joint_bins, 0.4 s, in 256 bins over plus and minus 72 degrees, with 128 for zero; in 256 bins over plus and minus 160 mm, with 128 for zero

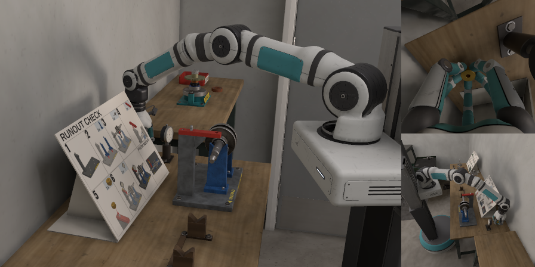R joints 44 74 45 0 61 -134, 578 -506 33, 0 0 -100, 1 100 0, 23, tips 0 -18 146, 17 -6 146, 12 16 146, -12 16 146, -19 -5 147. Torso joints 699. Base. Camera 515 1033 657, -9 -94 -34, -100 9 3

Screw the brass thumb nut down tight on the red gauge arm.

128 124 130 128 130 128 14 128 128 128 129 129 129 127 128 128 128 128 128 128 127 128 128 128 128 128
